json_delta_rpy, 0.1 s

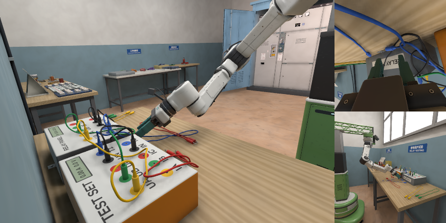R 742 -355 57, 70 -39 -60, 50 87 1, 36. Base. Camera 999 238 335, -52 -80 -31, -83 56 -6

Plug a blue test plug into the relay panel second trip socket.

{"arm": {"position": {"x": 6.3, "y": -2.6, "z": -3.4}, "rotation": {"roll": 1.0, "pitch": 1.6, "yaw": -2.8}, "grip": 0.30}}
